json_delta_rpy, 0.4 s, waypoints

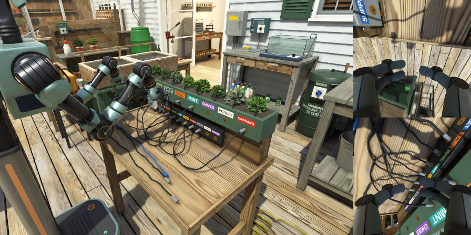R 560 -225 178, 39 -9 -91, 81 50 30, 25, tips 0 -21 130, 12 20 130, -12 20 131. L 553 226 137, 29 12 -95, -96 2 -29, 24, tips 0 22 130, 12 -20 130, -12 -20 130. Base. Camera -3 -1005 629, 56 68 -47, 76 -65 -3

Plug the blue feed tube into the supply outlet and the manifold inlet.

{"right": {"position": {"x": -24.4, "y": -24.5, "z": -11.7}, "rotation": {"roll": 3.0, "pitch": -1.3, "yaw": -18.1}, "thumb": {"thumb_x": 0.0, "thumb_y": -0.2, "thumb_z": -0.1}, "index": {"index_x": 0.0, "index_y": 0.6, "index_z": 0.4}, "middle": {"middle_x": 0.0, "middle_y": 0.1, "middle_z": -0.1}}, "left": {"position": {"x": -1.2, "y": 1.1, "z": -0.3}, "rotation": {"roll": -0.1, "pitch": 0.0, "yaw": 0.8}, "thumb": {"thumb_x": 0.0, "thumb_y": 0.1, "thumb_z": -0.5}, "index": {"index_x": 0.0, "index_y": -0.4, "index_z": -0.1}, "middle": {"middle_x": 0.0, "middle_y": -0.4, "middle_z": 0.1}}}
